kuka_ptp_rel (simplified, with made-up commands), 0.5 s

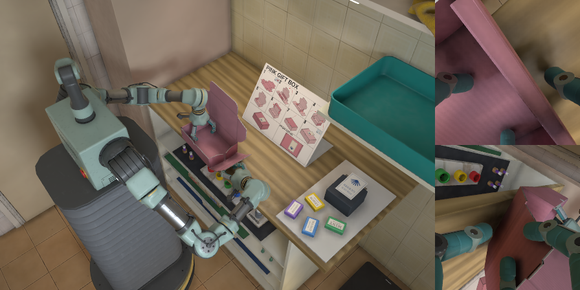R joints 12 46 -8 96 131 -94 -42, 433 -256 866, 15 84 -53, 10 52 85, 38, tips 0 -26 146, 24 13 146, -24 14 146. L joints 55 13 -63 86 100 -134 11, 506 58 819, 2 8 -100, 14 99 8, 85, tips 0 50 147, 37 -26 146, -49 -28 146. Torso joints 386. Base. Camera -184 -1024 2191, 38 53 -76, 77 -63 -5

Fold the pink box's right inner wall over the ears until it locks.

R: PTP_REL {A1 10.48, A2 -0.28, A3 -9.35, A4 7.58, A5 -5.48, A6 -0.40, A7 14.00}
R: GRIP(54.3)
R: SET_thumb({thumb_x 0.0, thumb_y -5.3, thumb_z 0.0})
R: SET_index({index_x 6.6, index_y 5.0, index_z 0.4})
R: SET_middle({middle_x -3.6, middle_y 1.8, middle_z 0.1})
L: PTP_REL {A1 0.00, A2 0.06, A3 -0.05, A4 0.18, A5 0.08, A6 -0.05, A7 0.16}
L: GRIP(86.1)
L: SET_index({index_x 5.8, index_y -1.9, index_z 1.2})
L: SET_middle({middle_x 5.5, middle_y 3.2, middle_z 0.4})
